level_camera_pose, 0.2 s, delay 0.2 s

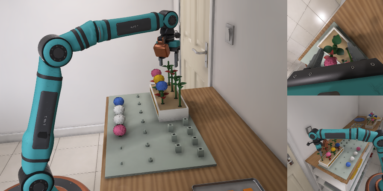R 100 419 1391, 0 100 0, 89 0 -46, 72. Camera 595, -3 39 92, 100 7 0
R525605598500600500589500454072

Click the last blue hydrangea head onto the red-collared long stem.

R525600598499600500589500454072
